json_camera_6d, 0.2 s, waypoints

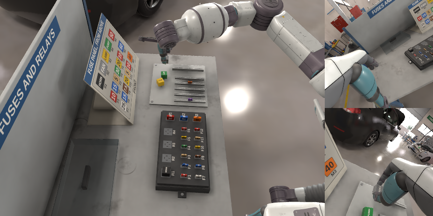R 13 -240 1252, -1 59 81, 19 -79 58, 10, tips 22 37 153, 23 80 155, 9 54 84. L 236 272 578, -1 63 77, 100 4 -1, 119, tips 22 14 152, 30 -130 154, 6 -130 154. Camera 905, 1 -63 -77
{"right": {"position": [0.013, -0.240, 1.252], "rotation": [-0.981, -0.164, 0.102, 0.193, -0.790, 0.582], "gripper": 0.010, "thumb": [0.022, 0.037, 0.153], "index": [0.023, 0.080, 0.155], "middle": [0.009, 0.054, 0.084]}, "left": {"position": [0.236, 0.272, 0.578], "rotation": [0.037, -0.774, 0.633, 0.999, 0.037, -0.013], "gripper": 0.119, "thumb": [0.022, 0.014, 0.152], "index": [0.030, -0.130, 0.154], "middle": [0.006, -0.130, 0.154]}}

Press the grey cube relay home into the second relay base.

{"right": {"position": [0.014, -0.240, 1.210], "rotation": [-1.000, -0.031, 0.005, 0.028, -0.805, 0.593], "gripper": 0.000, "thumb": [0.023, 0.052, 0.149], "index": [0.025, 0.065, 0.151], "middle": [0.009, 0.054, 0.080]}, "left": {"position": [0.236, 0.273, 0.578], "rotation": [0.036, -0.774, 0.632, 0.999, 0.037, -0.012], "gripper": 0.119, "thumb": [0.022, 0.014, 0.152], "index": [0.030, -0.130, 0.154], "middle": [0.006, -0.130, 0.154]}}
